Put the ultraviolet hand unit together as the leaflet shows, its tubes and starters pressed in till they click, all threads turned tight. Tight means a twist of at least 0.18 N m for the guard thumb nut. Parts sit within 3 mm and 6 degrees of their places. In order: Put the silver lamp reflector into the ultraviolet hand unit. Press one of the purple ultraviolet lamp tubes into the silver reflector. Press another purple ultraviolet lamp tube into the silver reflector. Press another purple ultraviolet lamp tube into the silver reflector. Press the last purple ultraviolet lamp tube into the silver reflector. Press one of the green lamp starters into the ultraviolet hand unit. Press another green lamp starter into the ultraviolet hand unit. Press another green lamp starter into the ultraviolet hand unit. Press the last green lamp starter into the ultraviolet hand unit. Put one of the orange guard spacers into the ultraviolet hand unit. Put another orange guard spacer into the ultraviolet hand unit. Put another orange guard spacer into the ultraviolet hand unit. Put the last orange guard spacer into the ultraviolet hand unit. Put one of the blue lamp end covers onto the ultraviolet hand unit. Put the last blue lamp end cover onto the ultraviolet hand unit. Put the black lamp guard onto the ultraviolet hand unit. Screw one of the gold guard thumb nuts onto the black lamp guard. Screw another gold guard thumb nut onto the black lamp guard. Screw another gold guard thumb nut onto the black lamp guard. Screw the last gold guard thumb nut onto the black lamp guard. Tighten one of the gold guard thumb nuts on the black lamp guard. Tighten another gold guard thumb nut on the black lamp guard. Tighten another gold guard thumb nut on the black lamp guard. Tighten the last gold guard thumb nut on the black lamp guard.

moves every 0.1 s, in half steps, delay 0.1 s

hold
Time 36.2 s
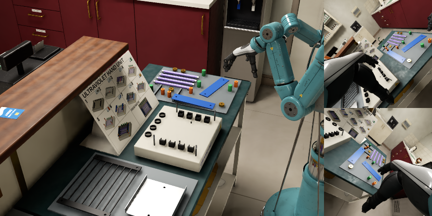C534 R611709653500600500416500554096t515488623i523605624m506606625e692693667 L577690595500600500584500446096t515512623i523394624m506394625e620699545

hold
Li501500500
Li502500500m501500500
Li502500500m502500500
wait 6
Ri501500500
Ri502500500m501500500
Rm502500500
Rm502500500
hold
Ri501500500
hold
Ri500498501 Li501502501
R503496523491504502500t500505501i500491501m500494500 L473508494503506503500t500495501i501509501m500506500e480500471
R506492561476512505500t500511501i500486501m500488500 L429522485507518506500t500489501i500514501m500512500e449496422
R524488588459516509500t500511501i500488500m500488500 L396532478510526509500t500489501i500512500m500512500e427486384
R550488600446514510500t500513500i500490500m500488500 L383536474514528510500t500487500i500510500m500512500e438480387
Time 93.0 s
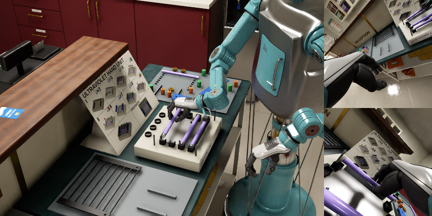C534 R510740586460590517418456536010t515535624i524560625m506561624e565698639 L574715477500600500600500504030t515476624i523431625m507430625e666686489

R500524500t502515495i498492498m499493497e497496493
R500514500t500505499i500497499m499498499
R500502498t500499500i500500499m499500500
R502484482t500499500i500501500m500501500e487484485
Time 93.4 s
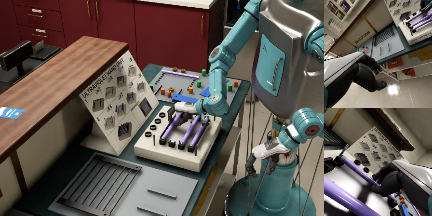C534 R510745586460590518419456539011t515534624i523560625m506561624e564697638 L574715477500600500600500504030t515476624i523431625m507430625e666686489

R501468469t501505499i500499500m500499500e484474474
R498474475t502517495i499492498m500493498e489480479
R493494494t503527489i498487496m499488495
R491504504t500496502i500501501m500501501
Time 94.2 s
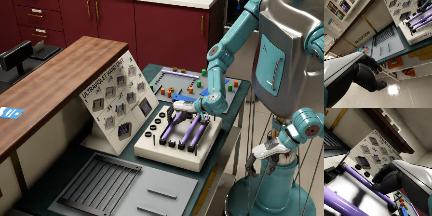C534 R508741582460590518419456539001t515540624i524556626m506556626e562694634 L574715477500600500600500504030t515476624i523431625m507430625e666686489

R503520503t501506498i499497499m500497498
R503528505t502514495i498493497m500493497
R500530508t502513495i498493497m500493497
R498530508t501506497i499498499m500495498
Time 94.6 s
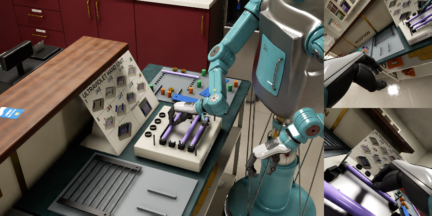C534 R509742582459590517419456539000t515544624i523552625m506555625e563694634 L575715477500600500600500504030t515476624i523431625m507430625e666686489

R496528507t500495500i500506501m500503500
R494510507t500487501i501512501m500508500
R493492504t500484502m500508501
R500482500t500485501i501509500m500506500
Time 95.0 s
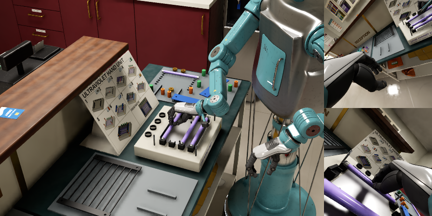C534 R509743582459590517419456539000t515542623i523556625m507559625e563694634 L575715477500600500600500504030t515476624i523431625m507430625e666686489

R512486495t500489501i500503500m500502500
R514494495t500498500
R505502497t500502500
R493518503
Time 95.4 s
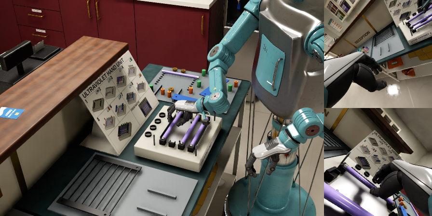C534 R510740582460590518419456539022t515527625i524564626m507564625e562694634 L574715477500600500600500504030t515476624i523431625m507430625e666686489

R486530505t500504500i500496500m500497500
R488524505t500505500i500493500m500495500
R495510503t500505500m500495500
Rt500505500i500498499m499500500
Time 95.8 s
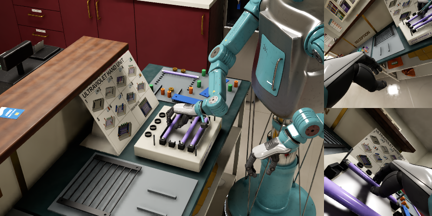C534 R508744582460590518419456539015t515531624i524561626m507562625e564695633 L574715477500600500600500504030t515476624i523431625m507430625e666686489

Rt501510497i499494498m499496498
R500500500t502519493i497489496m499491496
R500498500t503522491i497486495m500489495
Rt502520492i497487495
hold
R500498500t502519493m499490496
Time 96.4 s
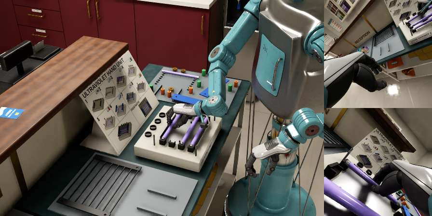C534 R508744582460590518419456539009t515534624i523559626m506559625e563695634 L574715477500600500600500504030t515476624i523431625m507430625e666686489

Ri498488496
Rt502518493m499491496
Rt501510497i499494498m500496498
R500500500t500501500i500500499m501500500
Rt500499500i500501500m500501500
Rt500499500i500502500m500502500
R502488499t500499500i500502500m500502500
R509464496t500498500i500503500m500503500
R503436507500502500500t500496500i500505500m500504500e469478517
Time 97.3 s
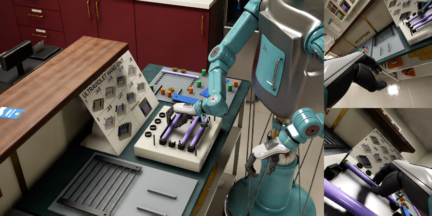C534 R509742582460590518419456539014t515532624i524561626m507562625e563695634 L574715477500600500600500504030t515476624i523431625m507430625e666686489

R487416528499508498500t500493500i500508500m500507500e453468532
R467426560497516495500i500506500e454474549
R447460592496524491500e466486564
R437488617494528490500e474492574
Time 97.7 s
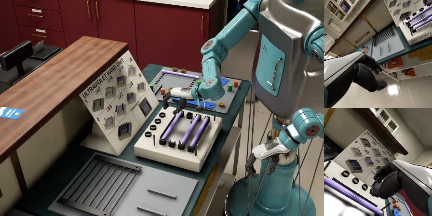C534 R505728590463591519421459546028t515526625i524569626m507569625e556690640 L574715477500600500600500504030t515476624i523431625m507430625e666686489

R439500625492530490500e481494580
R451502630492530492500e489496582
R462500633492530492500e495496583
R474500636492530492500e502496587
